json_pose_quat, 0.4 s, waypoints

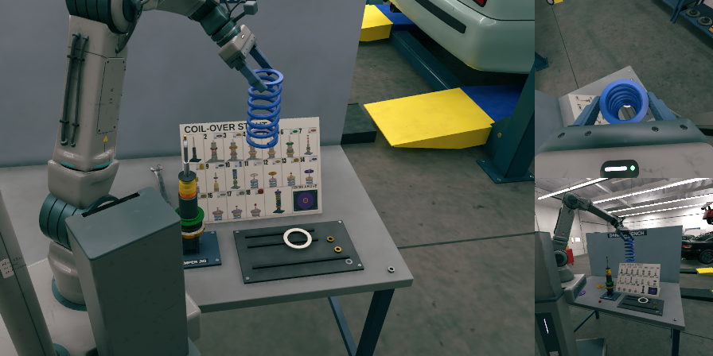R 183 -503 511, -53 -45 -71, -65 76 0, 82. Base. Camera -647 177 1053, 60 -51 -62, -61 -79 6
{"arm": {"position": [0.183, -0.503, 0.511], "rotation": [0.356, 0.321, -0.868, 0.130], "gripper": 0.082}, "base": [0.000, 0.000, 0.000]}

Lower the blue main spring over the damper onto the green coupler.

{"arm": {"position": [0.221, -0.355, 0.586], "rotation": [0.368, 0.249, -0.890, 0.103], "gripper": 0.072}}
